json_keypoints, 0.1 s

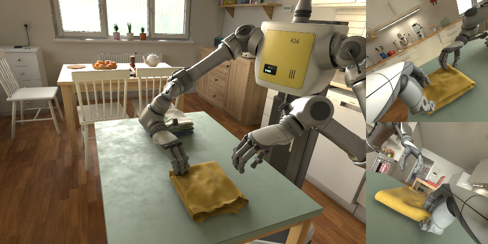R 667 47 27, -4 54 -84, 22 82 53, 29, tips 15 28 134, 25 73 135, 6 73 135, -11 74 131. L 558 213 108, 15 -22 -96, -95 26 -20, 43, tips 14 -21 134, 25 -81 135, 7 -80 135, -11 -81 132. Camera 1066 560 489, -56 -72 -41, -80 59 5
{"right": {"points": [671.1, -18.3, 127.7, 661.4, 26.9, 14.4, 671.9, 67.0, 40.0], "thumb": [14.8, 27.8, 134.3], "index": [24.8, 72.8, 135.2], "middle": [6.0, 72.5, 135.2], "ring": [-11.4, 73.9, 131.1]}, "left": {"points": [541.0, 239.3, 223.6, 528.6, 221.2, 101.4, 588.3, 204.9, 114.1], "thumb": [13.7, -21.0, 134.2], "index": [24.8, -80.6, 135.4], "middle": [6.6, -80.3, 135.4], "ring": [-11.4, -80.9, 131.7]}}

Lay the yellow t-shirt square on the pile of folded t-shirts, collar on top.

{"right": {"points": [670.2, -17.6, 125.3, 663.3, 36.3, 17.3, 669.5, 59.7, 32.4], "thumb": [16.3, 47.5, 128.7], "index": [23.8, 63.2, 132.7], "middle": [6.0, 67.6, 133.2], "ring": [-11.4, 68.8, 131.1]}, "left": {"points": [541.1, 239.3, 223.6, 528.5, 221.3, 101.4, 588.5, 204.9, 114.2], "thumb": [13.8, -20.8, 134.3], "index": [24.8, -80.7, 135.4], "middle": [6.6, -80.4, 135.4], "ring": [-11.4, -81.0, 131.7]}}
